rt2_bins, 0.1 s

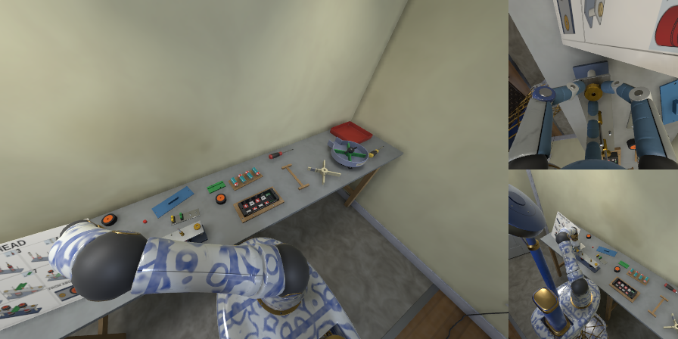R 410 432 93, 5 -5 -100, 76 -64 6, 29, tips 0 -22 146, 19 11 146, -20 11 146. Base. Camera 9 113 804, 59 -32 -74, -48 -88 0

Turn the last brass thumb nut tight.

0 127 128 131 127 130 170 200 128 128 128 128 128 128 128 128 128 128 128 128
